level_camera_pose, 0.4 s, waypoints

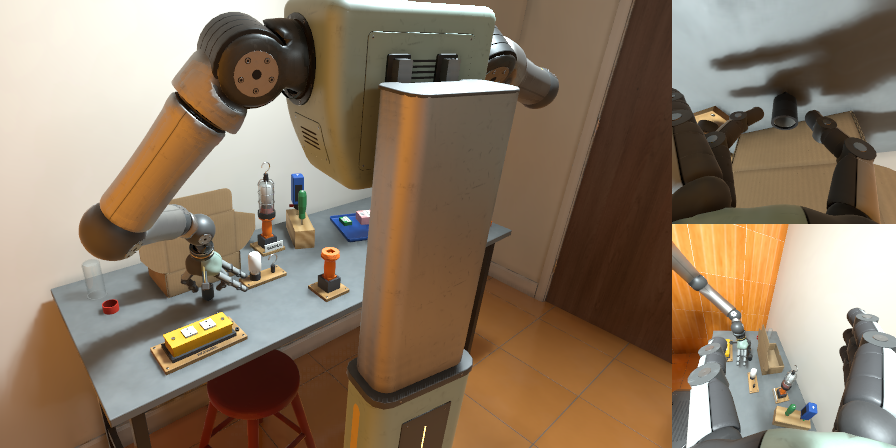R 88 95 1323, -94 14 -33, -35 -34 87, 126, tips 0 -75 145, 23 74 147, 0 74 147, -23 74 147. L -325 714 1050, -7 94 34, -98 0 -21, 46, tips 0 33 145, 23 -101 130, 0 -30 147, -23 -102 130. Camera 1518, 2 43 90, 100 -5 0
R522524581406514467465466587126t500500500i500500500m500500500r500500500 L419678512493594534402500479046t500500500i500500500m500500500r500500500

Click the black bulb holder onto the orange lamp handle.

L418682517494594534402500483033t500492500i500500499m500508499r500500499
